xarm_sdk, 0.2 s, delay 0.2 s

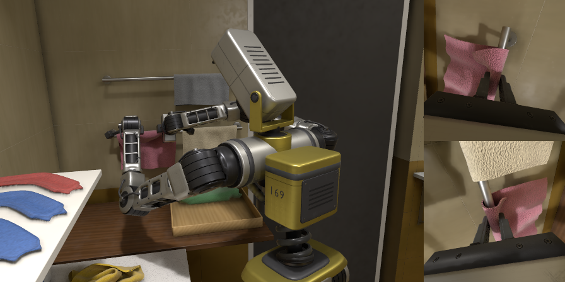R 625 58 322, 92 -22 -34, -31 14 -94, 20. L 679 182 323, 90 -29 -34, 31 -14 94, 20. Base. Camera -545 582 571, 82 -53 -23, -55 -83 -3
right.set_servo_cartesian([625.5, 57.8, 321.9, -109.6, 3.3, -104.6])
right.set_gripper_position(158)
left.set_servo_cartesian([679.0, 181.8, 322.6, 109.8, -2.0, 71.4])
left.set_gripper_position(158)
base.move(0.0, 0.0, 0.0)

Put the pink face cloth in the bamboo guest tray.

right.set_servo_cartesian([626.2, 59.1, 323.6, -110.2, 3.2, -104.5])
right.set_gripper_position(226)
left.set_servo_cartesian([680.3, 181.9, 325.4, 109.9, -2.2, 71.6])
left.set_gripper_position(205)
base.move(-0.1, 0.1, 0.0)
